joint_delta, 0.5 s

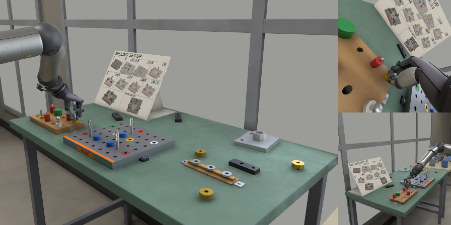R joints 102 16 52 84 63 56 -81, 595 -24 47, 0 0 -100, 97 -25 0, 4, tips 13 30 104, 20 48 105, 5 46 105, -9 35 48. Torso joints 756. Base. Camera -260 -967 421, 83 49 -28, 51 -86 0

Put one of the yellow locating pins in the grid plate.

R591599498589539510440496t501509497i499495498m499495497r500500500 B500500500
